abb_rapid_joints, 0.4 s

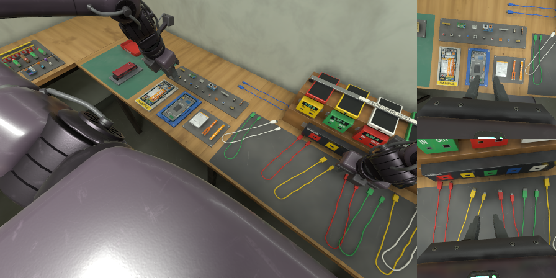R joints 93 42 -108 101 -62 -18 147, 545 -167 930, 34 0 -94, 0 -100 0, 28. L joints 20 115 -28 117 -55 10 114, 423 471 1059, 34 0 -94, 0 -100 0, 29. Torso joints 778. Base. Camera 107 50 1473, 40 33 -86, 63 -78 0
T_ROB_R: MoveAbsJ [92.5,41.5,-108.3,100.9,-62.2,-18.3,147.1], vmax, fine, tool0;
T_ROB_R: g_MoveTo 27.8;
T_ROB_L: MoveAbsJ [20.2,114.8,-27.9,116.8,-55.0,10.4,113.8], vmax, fine, tool0;
T_ROB_L: g_MoveTo 28.7;
Set_torso [777.6];
Set_base [0.0,0.0,0.0];

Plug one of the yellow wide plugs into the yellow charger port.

T_ROB_R: MoveAbsJ [92.5,41.4,-108.2,100.7,-62.2,-18.2,147.1], vmax, fine, tool0;
T_ROB_L: MoveAbsJ [20.2,114.8,-28.0,116.8,-55.0,10.3,113.7], vmax, fine, tool0;
Set_base [-3.6,9.5,0.0];
